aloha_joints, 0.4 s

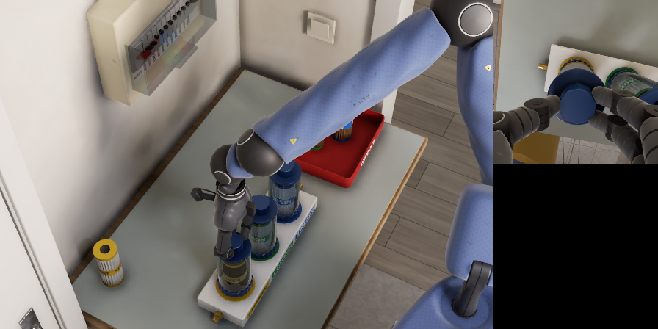R joints 152 -1 -119 116 -35 43 -95, 510 185 1090, 1 0 -100, 60 -80 1, 32, tips 0 -28 176, 15 28 178, -15 26 177. Torso joints 561. Camera -287 648 2472, 54 -34 -77, -55 -84 -1
[2.644, -0.010, -2.072, 2.021, -0.619, 0.751, -1.650, 0.21, 0.000, -0.028, 0.176, 0.015, 0.028, 0.178, -0.015, 0.026, 0.177, 0.561]

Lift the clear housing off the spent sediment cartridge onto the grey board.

[2.699, -0.029, -2.124, 2.026, -0.528, 0.766, -2.229, 0.11, 0.000, -0.004, 0.167, 0.015, 0.006, 0.171, -0.015, 0.009, 0.171, 0.559]
